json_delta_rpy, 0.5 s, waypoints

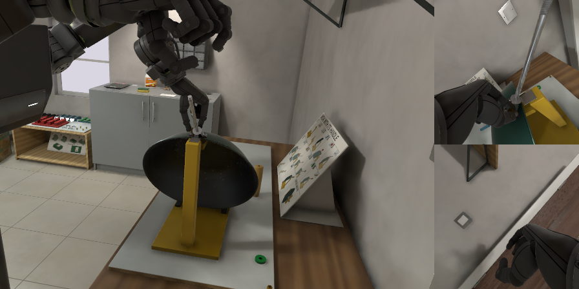R 601 -282 508, 64 0 -77, 77 0 64, 10, tips 14 23 90, 14 56 92, 5 36 62, -9 34 55, -18 33 50. L 508 98 317, -1 1 -100, -98 -20 0, 0, tips 13 -30 105, 13 -49 106, 6 -37 58, -8 -35 51, -18 -34 46. Base. Camera 661 -631 538, -12 94 -33, 99 15 8

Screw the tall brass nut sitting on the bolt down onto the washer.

{"right": {"position": {"x": 0.0, "y": 0.4, "z": 0.2}, "rotation": {"roll": -0.1, "pitch": 0.0, "yaw": -0.1}, "thumb": {"thumb_x": 0.1, "thumb_y": 0.1, "thumb_z": 0.0}, "index": {"index_x": -0.1, "index_y": -0.1, "index_z": 0.0}, "middle": {"middle_x": 0.0, "middle_y": 0.0, "middle_z": -0.7}, "ring": {"ring_x": -0.1, "ring_y": 0.1, "ring_z": -0.4}, "little": {"little_x": -0.4, "little_y": 0.1, "little_z": -0.7}}, "left": {"position": {"x": 0.9, "y": 1.0, "z": -0.5}, "rotation": {"roll": -0.4, "pitch": -0.5, "yaw": -19.3}, "thumb": {"thumb_x": -0.1, "thumb_y": -5.7, "thumb_z": -2.2}, "index": {"index_x": 0.8, "index_y": 5.1, "index_z": -1.4}, "middle": {"middle_x": 0.0, "middle_y": 0.0, "middle_z": -0.2}, "ring": {"ring_x": -0.1, "ring_y": -0.2, "ring_z": -0.1}, "little": {"little_x": 0.2, "little_y": 0.0, "little_z": -0.2}}}
